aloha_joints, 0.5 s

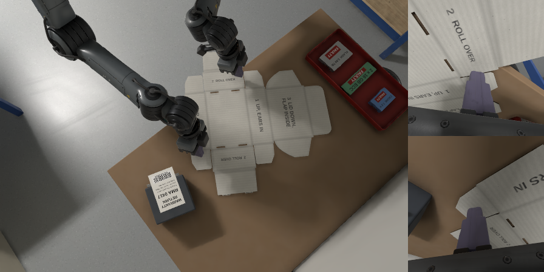R joints 18 9 -16 79 -17 -73 2, 592 -202 44, 36 -5 -93, -46 86 -23, 0. L joints 21 5 -60 83 71 -91 15, 465 71 44, 28 20 -94, -47 88 4, 0. Torso joints 569. Base. Camera 730 -296 939, -18 15 -97, 63 78 0
[0.363, 0.090, -1.053, 1.442, 1.231, -1.581, 0.268, 0.00, 0.313, 0.158, -0.282, 1.371, -0.298, -1.277, 0.039, 0.00, 0.569, 0.000, 0.000, 0.000]

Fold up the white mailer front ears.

[0.432, 0.107, -1.328, 1.521, 1.159, -1.824, 0.939, 0.00, 0.453, 0.188, -0.273, 1.180, -0.479, -1.133, -0.167, 0.00, 0.569, 0.000, 0.000, 0.000]
